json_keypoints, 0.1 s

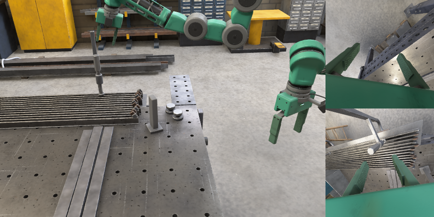R 109 -841 1198, 6 -29 -96, -35 89 -29, 64. L 474 -33 1093, 1 -5 -100, 78 -62 3, 104. Base. Camera 1313 -120 1636, -81 -30 -50, -33 94 -3
{"right": {"points": [102.3, -806.3, 1312.7, 123.6, -878.3, 1210.3, 94.1, -804.0, 1185.9]}, "left": {"points": [473.7, -27.7, 1213.1, 522.7, -72.0, 1095.3, 426.0, 5.5, 1091.2]}, "base": [0.0, 0.0, 0.000]}

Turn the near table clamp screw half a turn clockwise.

{"done": true}
